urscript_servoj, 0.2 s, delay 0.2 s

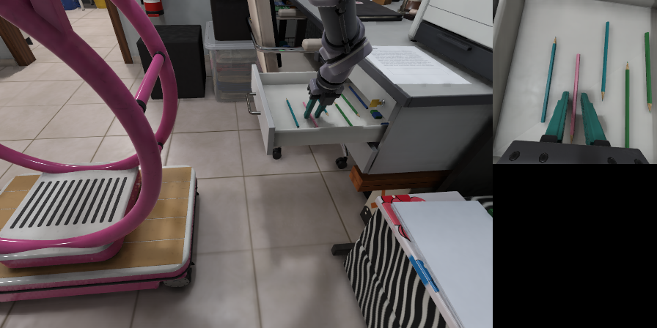R joints 31 106 54 73 120 -41 -50, 811 22 15, 0 41 -91, 100 2 1, 22. Camera 548 -613 419, 7 73 -68, 100 -9 1
servoj([0.5434, 1.8556, 0.9406, 1.2765, 2.0885, -0.7196, -0.8783])
rq_move(185)

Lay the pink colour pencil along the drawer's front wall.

servoj([0.5433, 1.8543, 0.9391, 1.2783, 2.0847, -0.7159, -0.8763])
rq_move(254)
